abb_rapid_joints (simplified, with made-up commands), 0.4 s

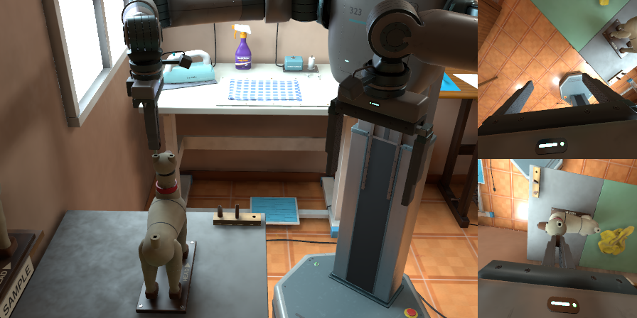R joints 85 47 -79 100 -92 97 -76, 619 -289 354, 0 0 -100, 78 62 0, 9. L joints 102 43 -88 102 -79 98 -119, 597 232 458, 0 0 -100, 0 -100 0, 128. Torso joints 837. Base. Camera 1258 498 920, -66 -54 -52, -64 77 0
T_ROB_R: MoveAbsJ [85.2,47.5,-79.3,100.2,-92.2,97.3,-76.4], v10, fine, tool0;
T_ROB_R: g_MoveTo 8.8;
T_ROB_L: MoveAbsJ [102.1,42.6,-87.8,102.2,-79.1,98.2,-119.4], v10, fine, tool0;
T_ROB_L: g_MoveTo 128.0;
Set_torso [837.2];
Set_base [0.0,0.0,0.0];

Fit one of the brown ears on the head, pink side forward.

T_ROB_R: MoveAbsJ [84.1,47.6,-79.6,100.2,-93.1,96.4,-76.5], v30, fine, tool0;
T_ROB_R: g_MoveTo 0.0;
